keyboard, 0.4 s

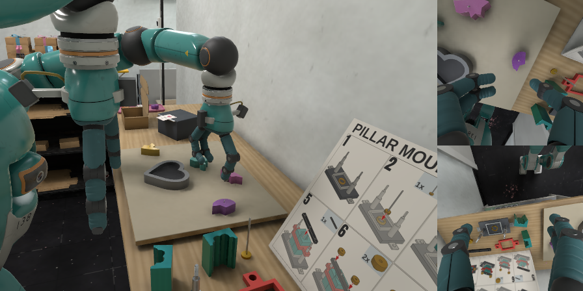R -135 207 359, 0 100 0, -24 0 97, 126, tips 0 -75 146, 12 74 147, -12 74 147. L 4 313 631, 0 100 0, 60 0 -80, 54, tips 0 41 141, 12 -30 131, -12 -30 131. Base. Camera 437, 2 38 92, 100 -5 0

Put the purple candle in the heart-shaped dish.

L> d19 f39 s7 q4 x14 thumb 0 -5 -1 index 0 2 0 middle 0 2 0
